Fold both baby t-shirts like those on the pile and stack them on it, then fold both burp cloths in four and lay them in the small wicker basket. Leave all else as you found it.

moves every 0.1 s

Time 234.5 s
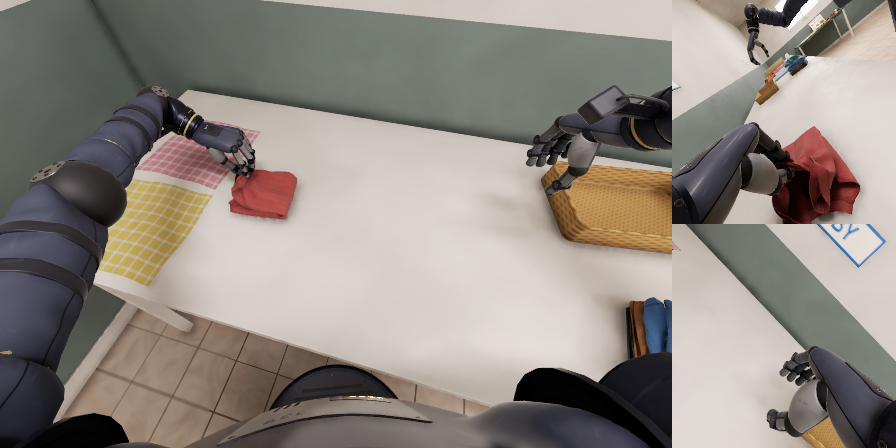C555 R588579332500600500504500600051t515514624i521579625m504579625r488580621l472582609e640553250 L444619373529596494406530518000t515461624i521446626m504447625r487446623l471445610e417568308 E495555

L500499500501499504500t500518500i500483500m500480500r501483499
L500499500501499504500t500517501i500484499l501493499
L499499500501500504500t500507500i500494499m500494500r500494499l501495499
L499498500501500504500t500501500l501497499
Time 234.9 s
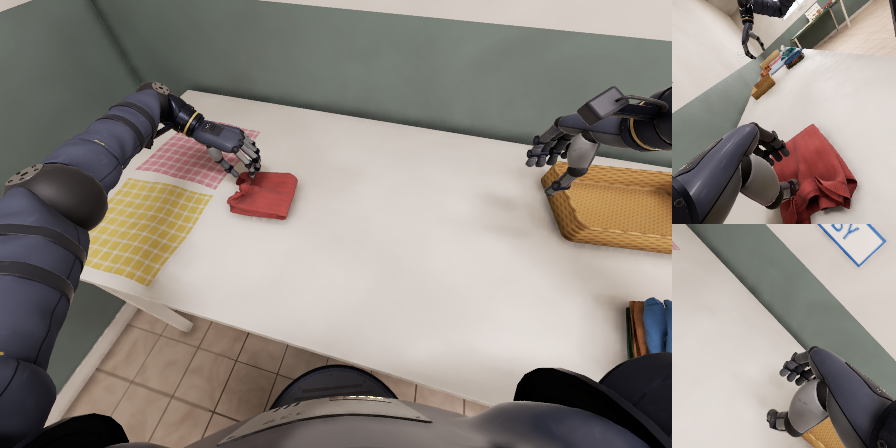C555 R588579332500600500504500600051t515514624i521579625m504579625r488580621l472582609e640553249 L444619373523597496404523518036t515479624i521428625m504428625r488429622l472429610e412567307 E495555

L500498500501500505500
L500498500501500505500
L500498500500500504500
L499499500500500504500
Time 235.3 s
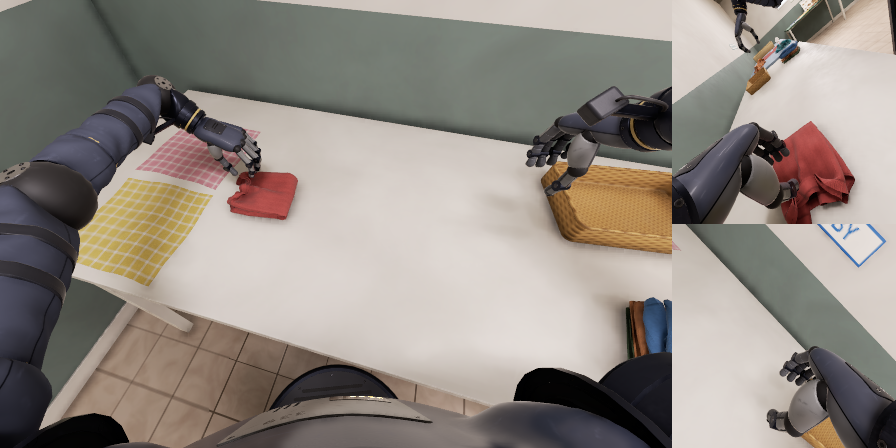C555 R588579332500600500504500600051t515514624i521579625m504579625r488580621l472582609e640553250 L443618374516599497403516518035t515478624i521428625m504429625r487428621l473426609e410565306 E495555

L500499500501500504500
L500499500501500504500
hold
hold
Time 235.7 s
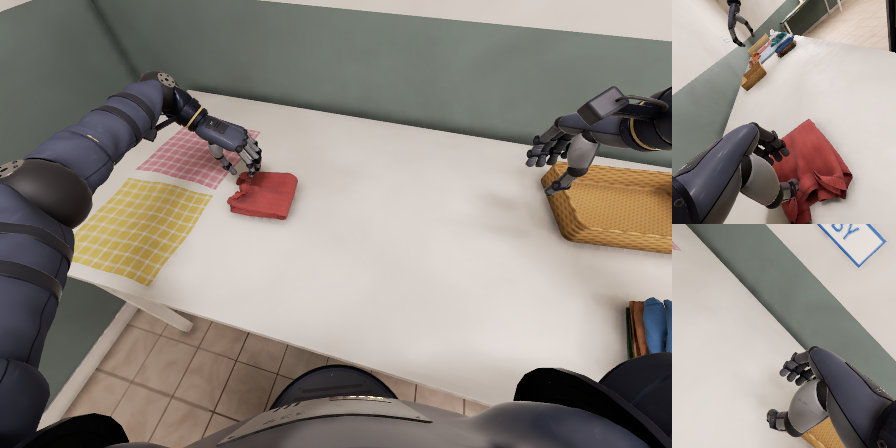C555 R588579332500600500504500600051t515514624i521579625m504579625r488580621l472582609e640553250 L443618374511599498402511518035t515478624i521428625m504429625r487428621l473426609e409564306 E495555

hold
hold
hold
L500501498501500503500
L500503497501500506500
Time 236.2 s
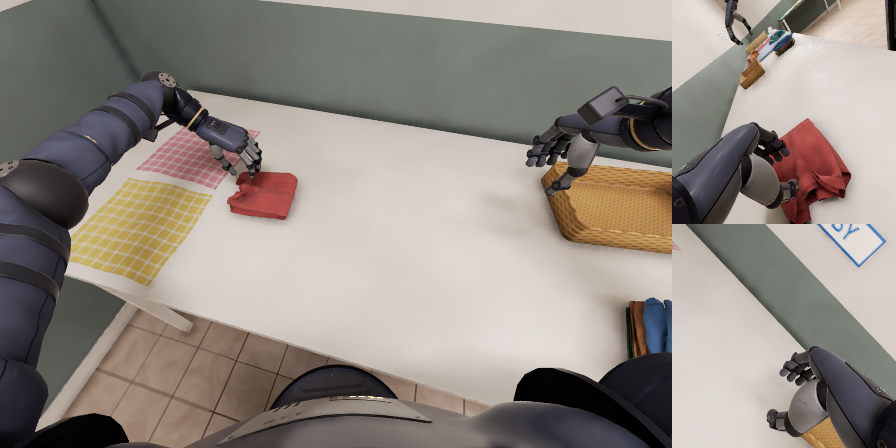C555 R588579332500600500504500600051t515514624i521579625m504579625r488580621l472582609e640553249 L443618373507600499402508518035t515478624i521428625m504429625r487428621l473426609e408564305 E495555

L500504497502500508500
L500505497502500509500
L500506497502500510500
L500507497502500510500
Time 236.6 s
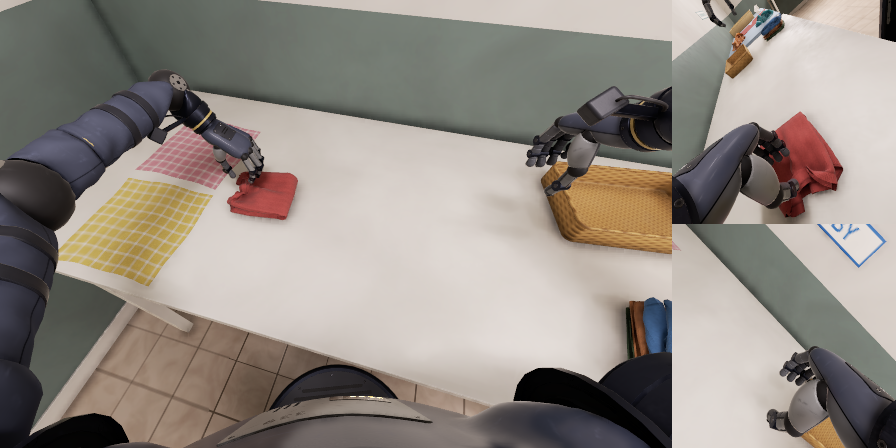C555 R588579332500600500504500600051t515514624i521579625m504579625r488580621l472582609e640553250 L443621372493600502402493518035t515478624i521428625m504429625r487428621l473426609e405563304 E495555

L500508496502500510500
L500508497502500509500
L499508498501500508500
L499509499501500506500
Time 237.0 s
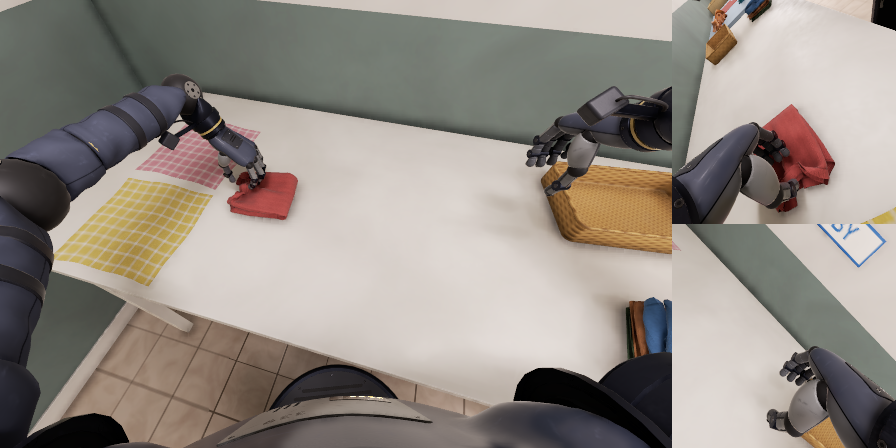C555 R588579332500600500504500600051t515514624i521579625m504579625r488580621l472582609e640553250 L442625371480598504404480518035t515478624i521428625m504429625r487428621l473426609e404562304 E495555

L499511500501501505500
L499511500501500504500
L498509500501500503500
L495507500
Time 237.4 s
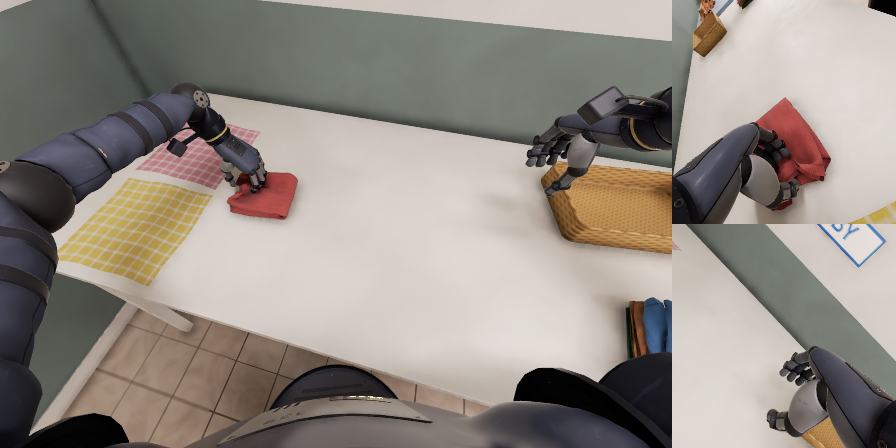C555 R588579332500600500504500600051t515514624i521579625m504579625r488580621l472582609e640553250 L441629371474597505405474518035t515478624i521428625m504429625r487428621l473426609e405563304 E495555

L490505501
L486504502
L484503502
L484502502e499498501
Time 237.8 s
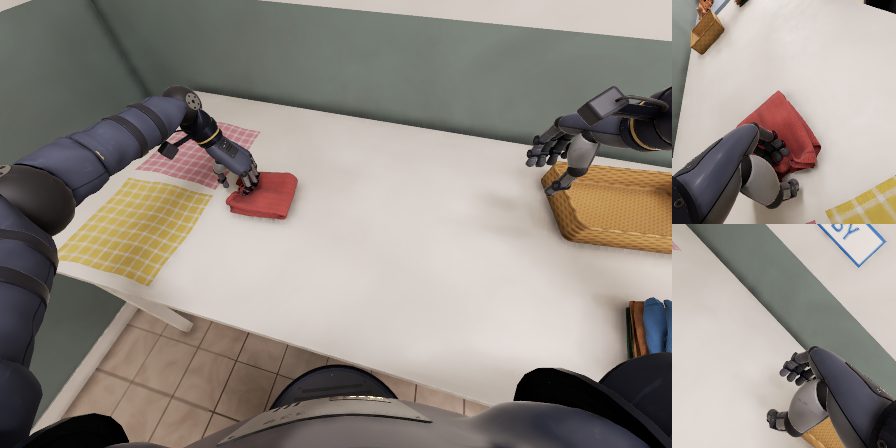C555 R588579332500600500504500600051t515514624i521579625m504579625r488580621l472582609e640553249 L435631372475597505405474518035t515478624i521428625m504429625r487428621l473426609e405565303 E495555

L485501503e500495502
L486500503e500498501
L487500502
L488500502
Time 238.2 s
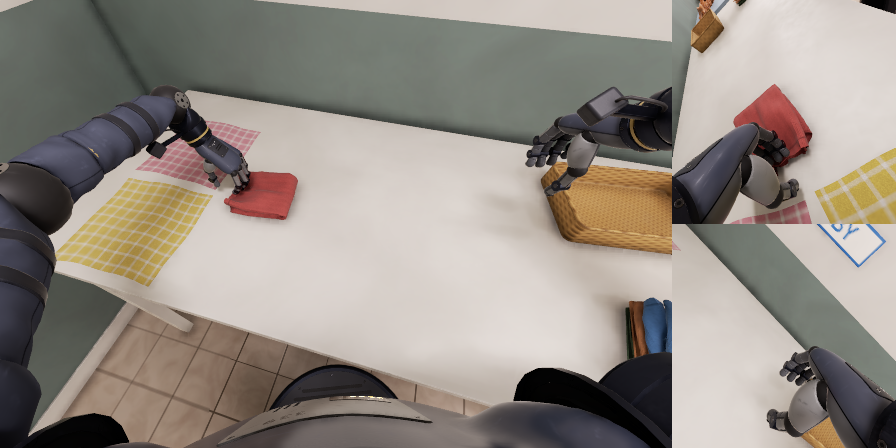C555 R588579332500600500504500600051t515514624i521579625m504579625r488580621l472582609e640553249 L428631373475597505405474518035t515478624i521428625m504429625r487428621l473426609e404564303 E495555

L491499502
L493498501
L494498501
L494498501
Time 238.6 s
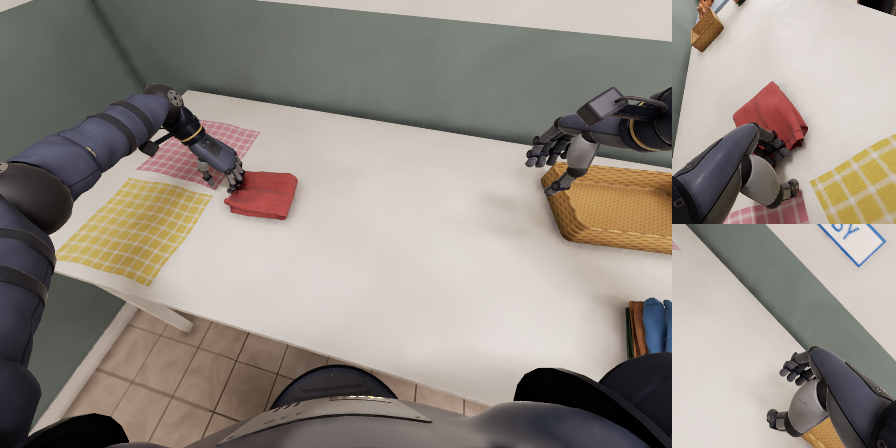C555 R588579332500600500504500600051t515514624i521579625m504579625r488580621l472582609e640553249 L425630374475597505405474518035t515478624i521428625m504429625r487428621l473426609e404564303 E495555

L496497501
L497497501
hold
hold
hold
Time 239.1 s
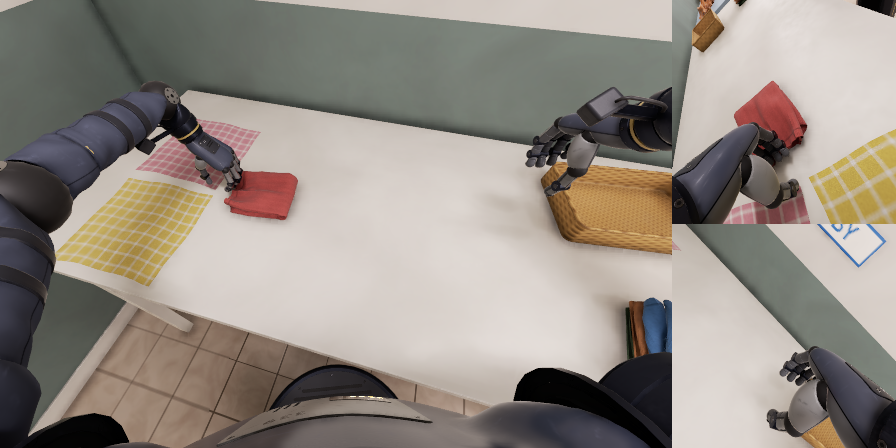C555 R588579332500600500504500600051t515514624i521579625m504579625r488580621l472582609e640553249 L424629374475597505405474518035t515478624i521428625m504429625r487428621l473426609e404563304 E495555

L500496500t500498500m500501500r500502500l500502500
L500491500t500492499i500504500m500503499
L501487500t500498500i500501500m500501500
L503486500500500499500t500492498i500504499m500503499
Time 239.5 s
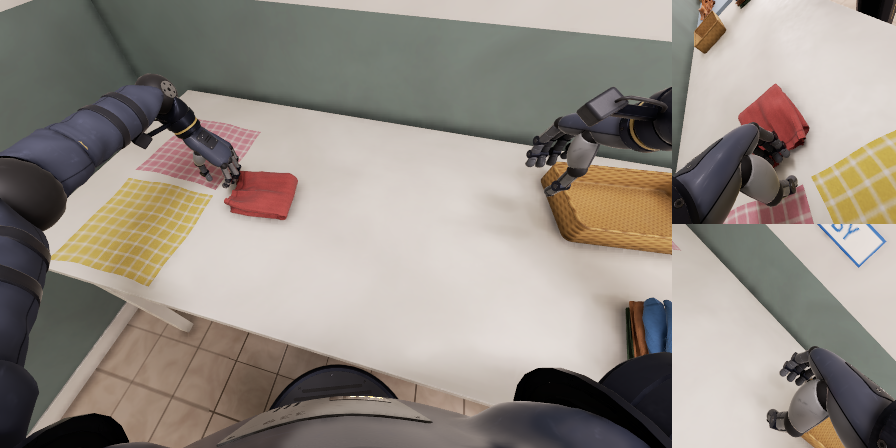C555 R588579332500600500504500600051t515514624i521579625m504579625r488580621l472582609e640553249 L425625374475597505405474518028t515473624i521430625m504430625r487430621l473428609e404562303 E495555

L505485500t500503500i501500500m500500501
L507486499499500499500t500503501
L511487498m500499500
L516489498
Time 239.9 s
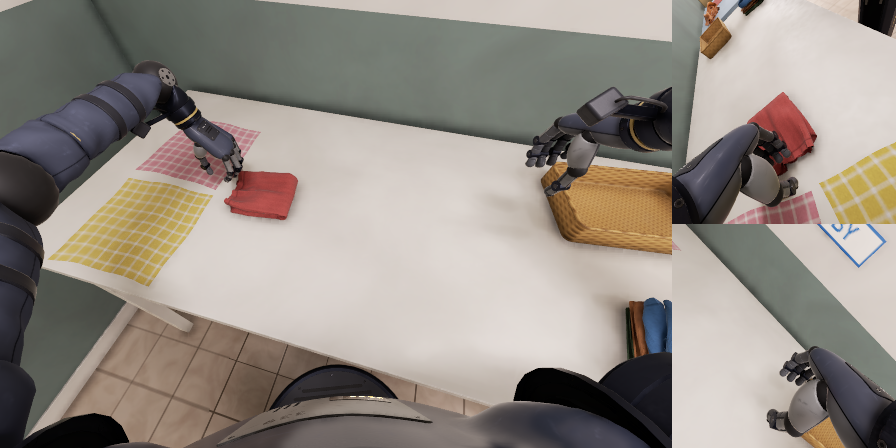C555 R588579332500600500504500600051t515514624i521579625m504579625r488580621l472582609e640553249 L429619374476597505405475518030t515476624i522431625m504431625r487430621l473428609e403559303 E495555

L525490497i499500500
L535492496e504495502
L541494495e508494506
L543495495
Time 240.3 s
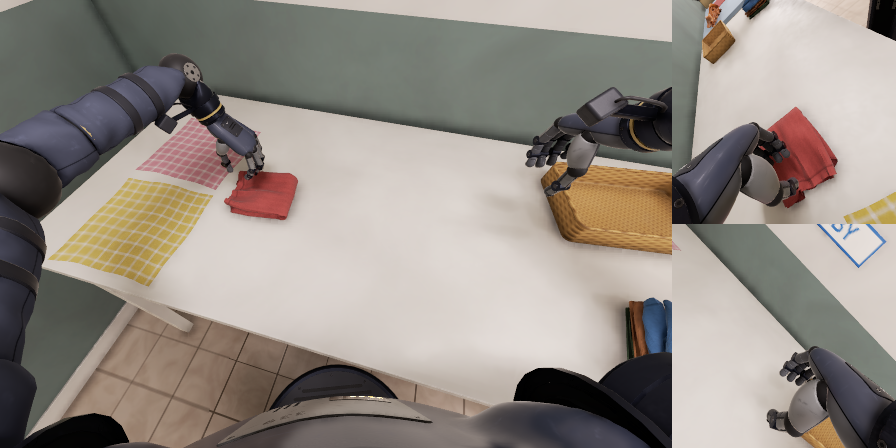C555 R588579332500600500504500600051t515514624i521579625m504579625r488580621l472582609e640553249 L444616372476597505405475518031t515476625i521431625m504431625r487430621l473428609e405557305 E495555

L539498495
L533501495
L528505496
L525507496
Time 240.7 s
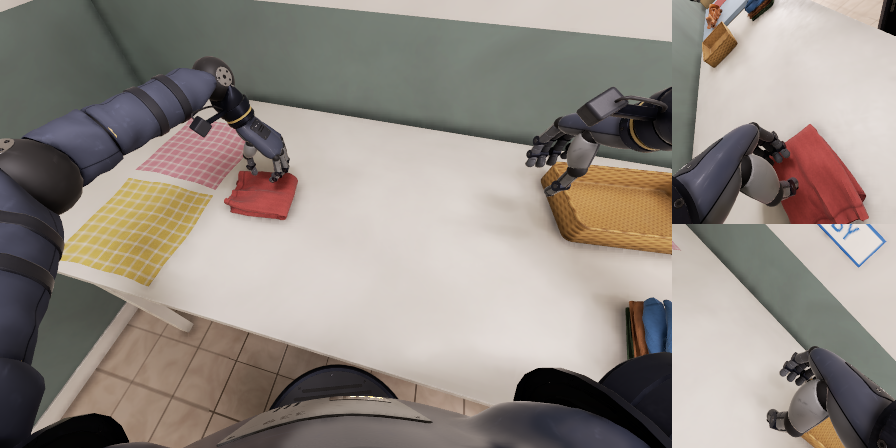C555 R588579332500600500504500600051t515514624i521579625m504579625r488580621l472582609e640553249 L459617370476597504405475518031t515476625i521431625m504430625r487430621l473428609e410558307 E495555

L522509497
L520510497e510502505
L517511497
L514510498
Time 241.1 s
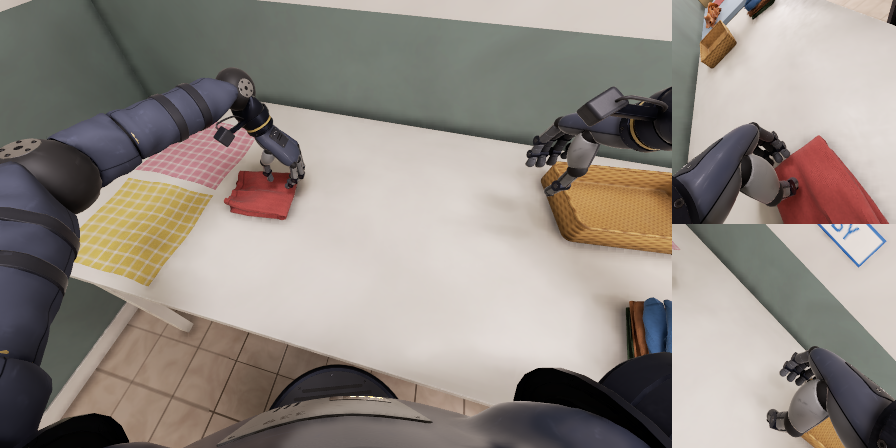C555 R588579332500600500504500600051t515514624i521579625m504579625r488580621l472582609e640553249 L467621369476597504405475518031t515476625i521431625m504430625r487430621l473428609e414559309 E495555

L511510498
L508508499
L504504499
hold
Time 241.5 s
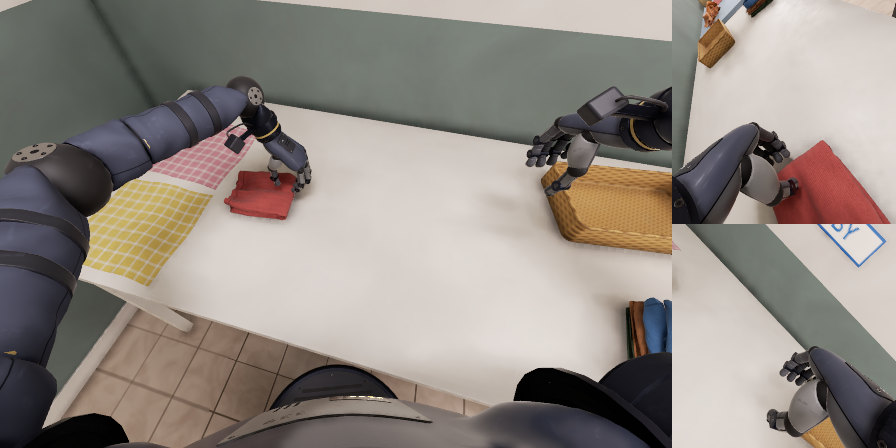C555 R588579332500600500504500600051t515514624i521579625m504579625r488580621l472582609e640553249 L470624368476597505405475518031t515476625i521431625m504430625r487430621l473428609e416561309 E495555

hold
hold
L500502500
L500504500
L500506500
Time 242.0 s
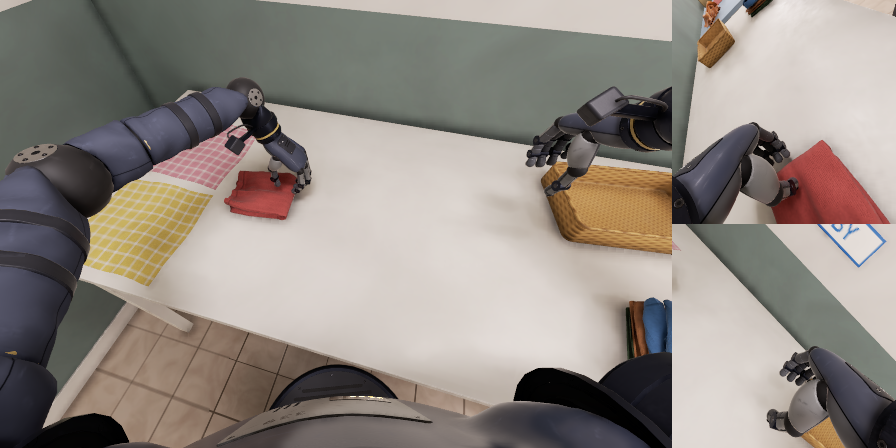C555 R588579332500600500504500600051t515514624i521579625m504579625r488580621l472582609e640553249 L470625368476597505405476518031t515476625i521431625m504430625r487430621l473428609e416562309 E495555

L500508500
L500509500
L500509500
L500510500
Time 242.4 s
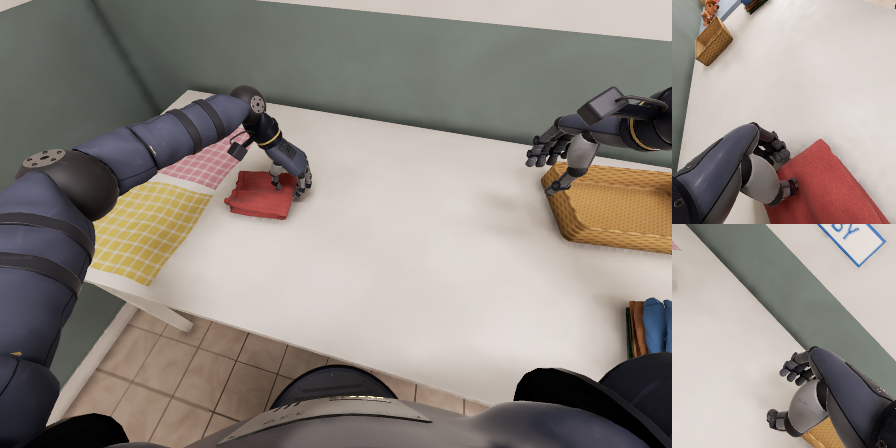C555 R588579332500600500504500600051t515514624i521579625m504579625r488580621l472582609e640553249 L470629368476597504405476518031t515476625i521431625m504430625r487430621l473428609e417564309 E495555

L500510499
L500509499
L500508500
L501506500
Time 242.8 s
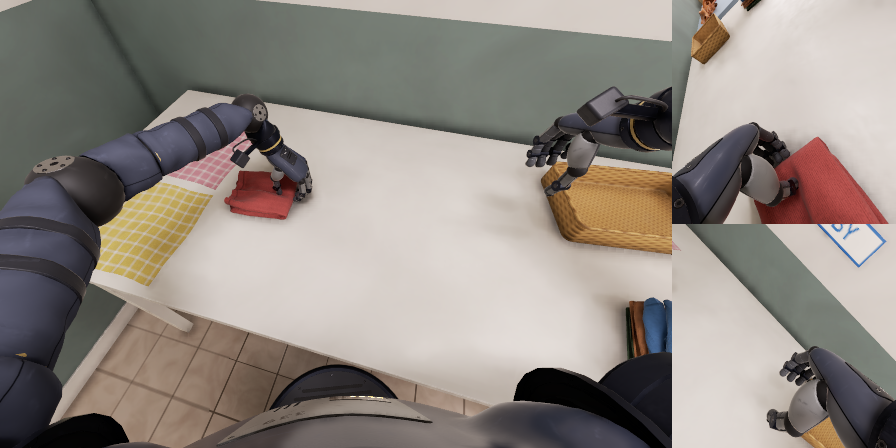C555 R588579332500600500504500600051t515514624i521579625m504579625r488580621l472582609e640553249 L470633368476597505405475518031t515476625i521431625m504430625r487430621l473428609e418566309 E495555

L501504500
L500502500
hold
hold
L499501500t500494500i500504500m500504500r500504500l500505500
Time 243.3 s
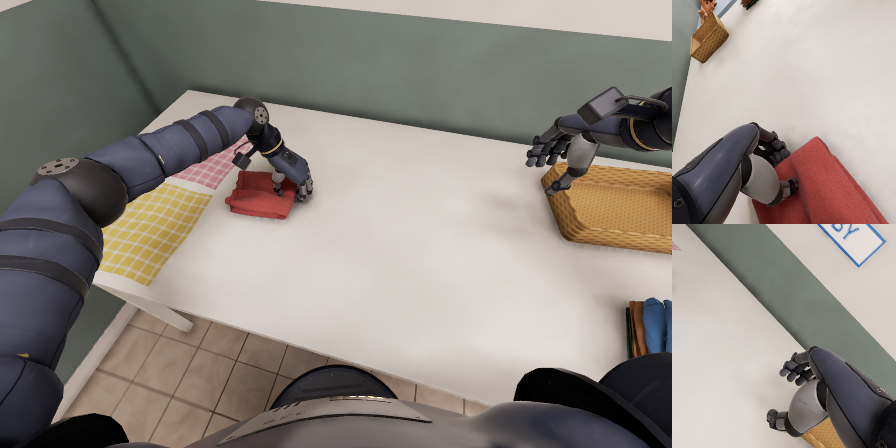C555 R588579332500600500504500600051t515514624i521579625m504579625r488580621l472582609e640553249 L471634368476597505405476518030t515476625i521431625m504431625r487430621l473428609e418567309 E495555

L498501500500500499500
L498501500500500498500i500504500m500504500r500505500l500505500
L498500499500500498500t500495500i500504500m500504500r500504500l500505500
L498501499t500495500i500504500m500504500r500504500l500505500
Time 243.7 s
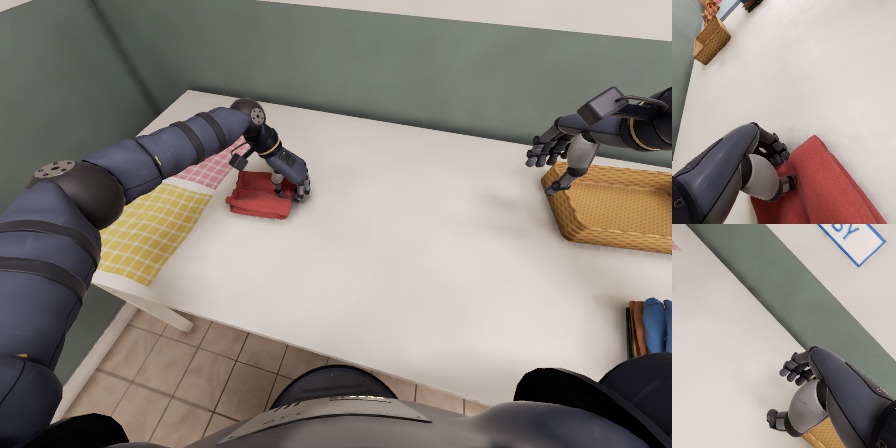C555 R588579332500600500504500600051t515514624i521579625m504579625r488580621l472582609e640553249 L470635368478597505404478518019t515470625i521436625m504436625r487436621l472435609e417568309 E495555

L498501500499500498500t500495500i500504500m500505500r500505500l500505500
Lt500494499i500505500m500505500r500505500l500505500
L498501500500500499500t500493499i500505500m500505500r500505500l500505500
L498501500500500499500i500505500m500505500r500505500l500505500
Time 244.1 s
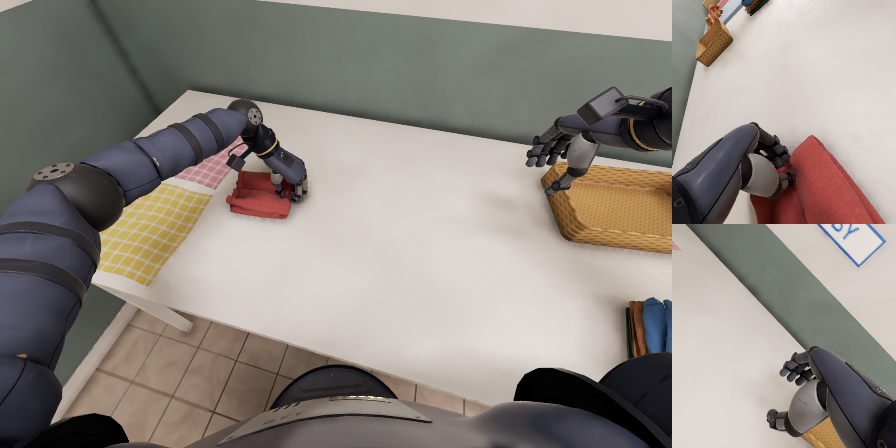C555 R588579332500600500504500600051t515514624i521579625m504579625r488580621l472582609e640553250 L469635368480598504404480518009t515465625i521441626m504442625r487442621l472442609e416568308 E495555

L497501500500500498500t500494500i500506500m500505500r500505500l500505500
Lt500495500i500506500m500505500r500505500l500505500
L498502500499500499500t500494500i500507500m500506500r500505500l500505500
L499502500499500499500t500492499i500508498m500506499r500505500l500505500
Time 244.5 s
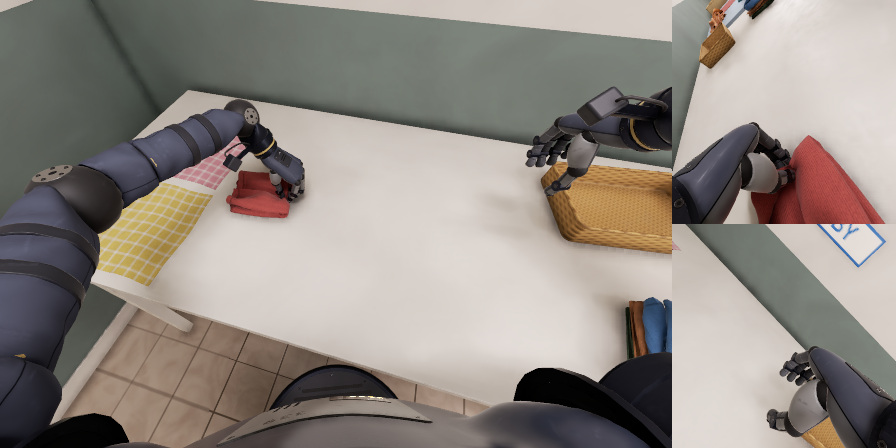C555 R588579332500600500504500600051t515514624i521579625m504579625r488580621l472582609e640553250 L469635368482598503403482518004t514464626i521445627m504446627r487448622l472448609e416569308 E495555

Lt500496499i500509498m500507499r500506500
Lt501493498i500505499m500503499
Lt501485495i499508497m501504497
Lt502477493i499511496m501506497
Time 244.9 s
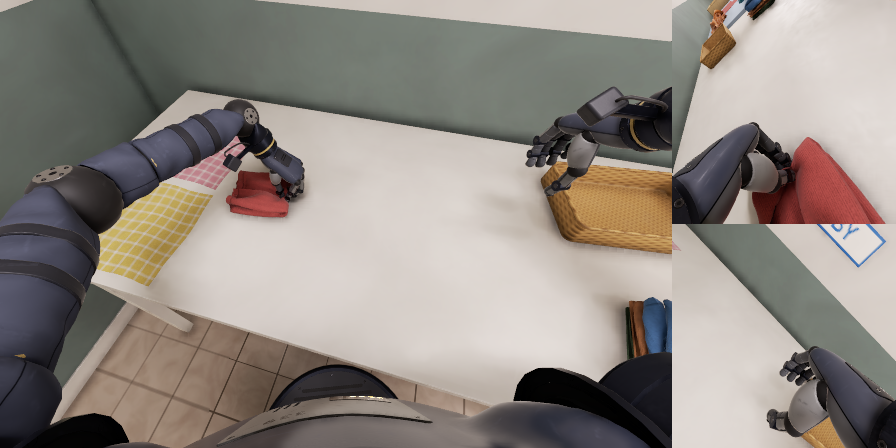C555 R588579332500600500504500600051t515514624i521579625m504579625r488580621l472582609e640553250 L469635368483598503403482519001t514464626i521449626m504448626r487452622l472451609e416569308 E495555

Lt503474490i499512495m501507496
hold
hold
hold
L499499500500500499500
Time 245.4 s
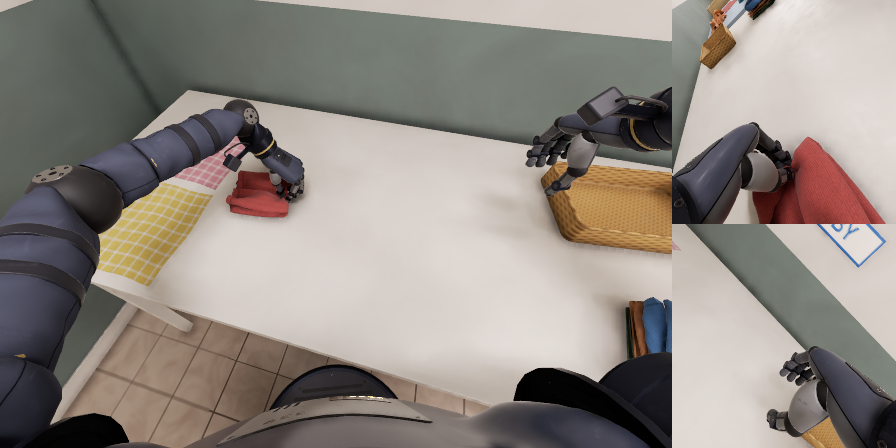C555 R588579332500600500504500600051t515514624i521579625m504579625r488580621l472582609e640553250 L469635368483598503403482518000t515462625i522448626m505447626r487452622l472451609e416569308 E495555

L498497500
L497494501500500498500t502476491
L498490501499500497500
L498488500499500496500e495494499
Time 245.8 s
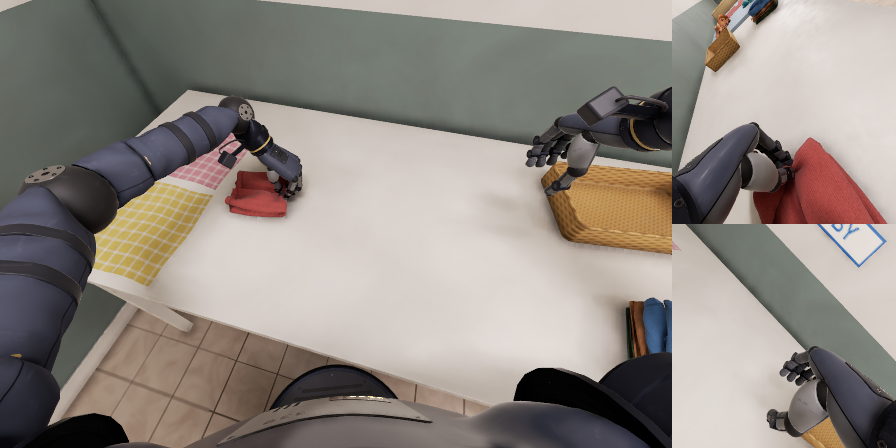C555 R588579332500600500504500600051t515514624i521579625m504579625r488580621l472582609e640553249 L468632368486599503403486519000t515462625i522448626m505447626r487453622l472451609e415568307 E495555

L497488500499500496500
L497487500499500496500
L497487500499500496500
L497489500500500496500
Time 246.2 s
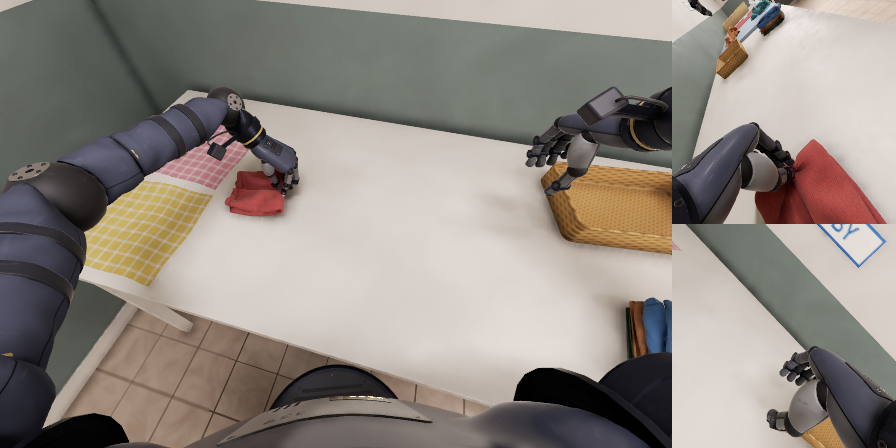C555 R588579332500600500504500600051t515514624i521579625m504579625r488580621l472582609e640553249 L467627368492600502402492519000t515461625i522448626m505447626r487453622l472451609e412566307 E495555

L498490501500500497500
L498492500499500498500
L499494500499500498500
hold
